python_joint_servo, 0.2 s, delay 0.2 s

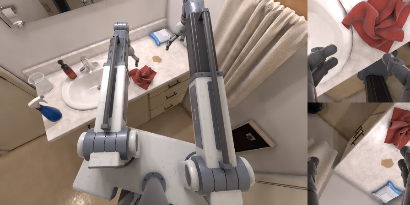R joints -18 107 197 0 -107 -72, 612 15 1159, 0 0 -100, 0 100 0, 126, tips 0 -75 146, 12 74 147, -12 74 147. L joints 16 92 126 0 -93 78, 573 324 1000, -1 0 -100, 8 -100 0, 73, tips 0 48 146, 12 -43 147, -12 -43 147. Torso joints 715. Camera 22 16 1665, 43 11 -90, 25 -97 0
right.servo_j([-0.319, 1.866, 0.197, -0.002, -1.865, -1.252])
right.gripper.move(0.126)
right.move_thumb(0.000, -0.075, 0.146)
right.move_index(0.012, 0.074, 0.147)
right.move_middle(-0.012, 0.074, 0.147)
left.servo_j([0.283, 1.609, 0.126, -0.006, -1.615, 1.365])
left.gripper.move(0.073)
left.move_thumb(0.000, 0.048, 0.146)
left.move_index(0.012, -0.043, 0.147)
left.move_middle(-0.012, -0.043, 0.147)
torso.move(0.715)

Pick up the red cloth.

left.servo_j([0.196, 1.479, 0.156, -0.007, -1.475, 1.479])
left.gripper.move(0.071)
left.move_thumb(0.000, 0.045, 0.146)
left.move_index(0.012, -0.044, 0.147)
left.move_middle(-0.012, -0.044, 0.147)
